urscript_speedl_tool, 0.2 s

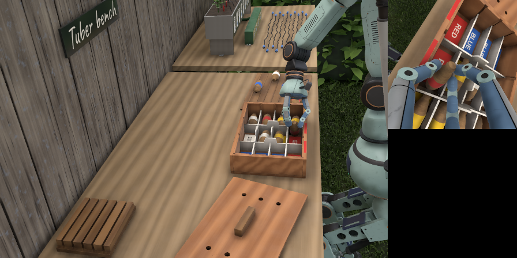R 274 756 1293, -17 78 -60, -98 -6 21, 22, tips 0 -29 150, 10 5 146, -14 8 146. Base. Camera 846, -4 50 86, 100 9 0

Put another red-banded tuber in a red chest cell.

speedl(in_tool([0.000, 0.000, 0.000, 0.00, 0.00, 0.00]), a=5)
rq_move(242)
set_thumb([0.000, -0.046, 0.008])
set_index([0.023, 0.027, 0.009])
set_middle([-0.024, 0.024, 0.008])
set_base([0.000, 0.000, 0.00])
